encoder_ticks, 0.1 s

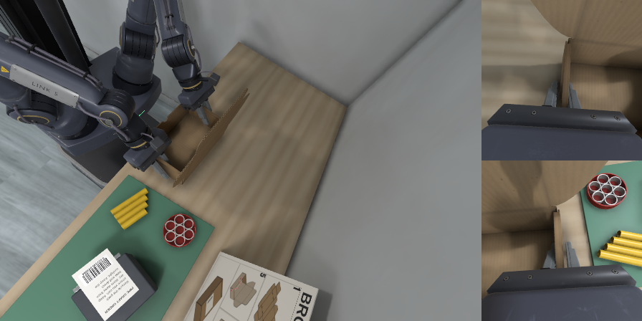R joints -47 14 -28 109 -35 35 36, 499 -128 818, 57 4 -82, 6 -100 0, 15. L joints -41 13 -11 111 -46 44 58, 472 96 821, 56 1 -83, 5 -100 2, 16. Torso joints 249. Base. Camera 688 -296 1461, -6 47 -88, 80 55 24
1518,2205,1732,3289,1648,2450,2457,15,1582,2196,1917,3310,1522,2544,2711,16,249,0,0,2048

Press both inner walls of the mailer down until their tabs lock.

1524,2219,1722,3313,1630,2412,2474,15,1586,2193,1917,3309,1525,2543,2705,15,248,0,0,2048
